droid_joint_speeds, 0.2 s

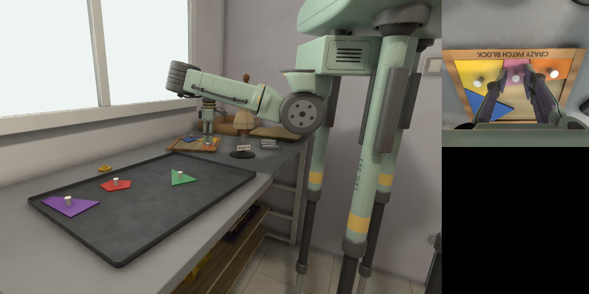R joints 14 103 96 93 -102 -84 -99, 495 -475 33, 0 0 -100, 12 99 0, 33. Torso joints 617. Base. Camera 443 665 319, -1 -96 -27, -100 0 2

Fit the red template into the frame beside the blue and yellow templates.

[-0.01, 0.02, -0.04, 0.00, -0.03, -0.04, 0.01, 0.73, 0.001, 0.000, 0.000, 0.00]
